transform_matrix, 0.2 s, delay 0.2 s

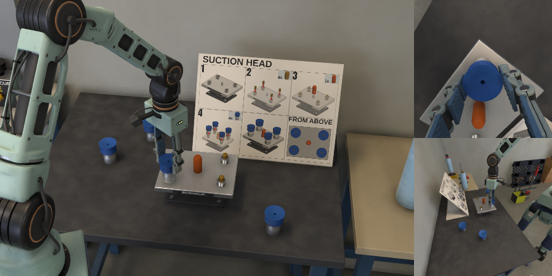R 346 -340 964, 0 0 -100, 86 50 0, 49. Base. Camera -705 -160 1930, 74 -20 -64, -26 -97 0
matrix: -0.503 0.865 0.001 0.346 0.865 0.503 0.002 -0.340 0.001 0.002 -1.000 0.964; gripper: 0.049
base: 0.000 0.000 0.000

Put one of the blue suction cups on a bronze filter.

matrix: 0.416 0.909 -0.008 0.344 0.909 -0.416 0.000 -0.340 -0.003 -0.007 -1.000 0.964; gripper: 0.039
